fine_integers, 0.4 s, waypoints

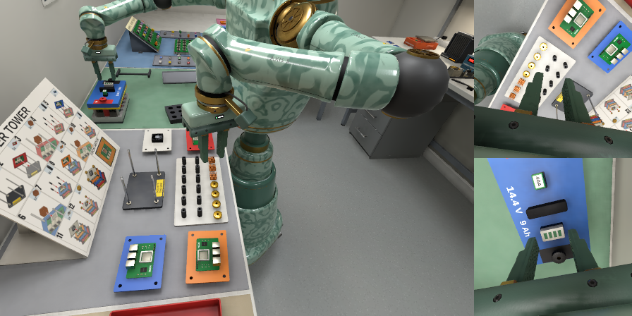R 552 -311 997, -1 -1 -100, 99 -15 -1, 42. L 293 391 1125, 0 -1 -100, 98 19 0, 28. Base. Camera 407 806 1488, -29 -70 -65, -95 31 9
55227,-31110,99711,-23811,-20491,162,4175,29253,39129,112461,19943,24237,-92,2774,0,0,0

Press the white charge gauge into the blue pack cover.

52280,-31978,106760,-23790,-20489,180,4175,29213,39135,112461,19941,24236,-87,2774,3,-8,-3
